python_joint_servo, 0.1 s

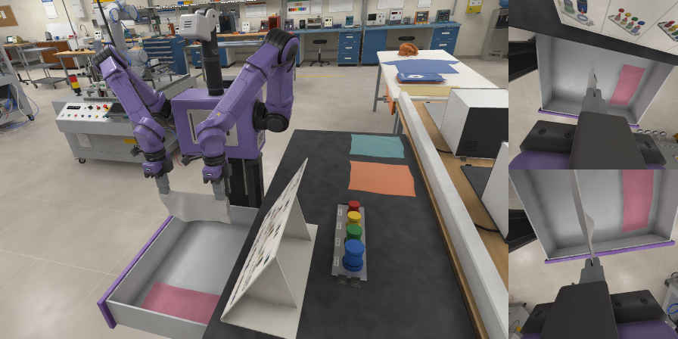R joints 151 15 39 116 -19 -63 -19, 405 -79 965, 0 0 -100, 100 0 0, 2. L joints 160 11 28 120 -10 -57 146, 405 123 965, 0 0 -100, 100 1 0, 2. Torso joints 697. Base. Camera 1122 475 1502, -83 -27 -50, -27 96 -7
right.servo_j([2.635, 0.253, 0.681, 2.031, -0.324, -1.105, -0.326])
right.gripper.move(0.002)
left.servo_j([2.786, 0.194, 0.481, 2.100, -0.173, -0.995, 2.550])
left.gripper.move(0.002)
torso.move(0.697)
base.move(0.000, 0.000, 0.000)

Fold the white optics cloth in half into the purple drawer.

right.servo_j([2.527, 0.219, 0.647, 1.910, -0.361, -1.091, -0.378])
right.gripper.move(0.000)
left.servo_j([2.655, 0.150, 0.462, 1.965, -0.195, -0.977, 2.504])
left.gripper.move(0.000)
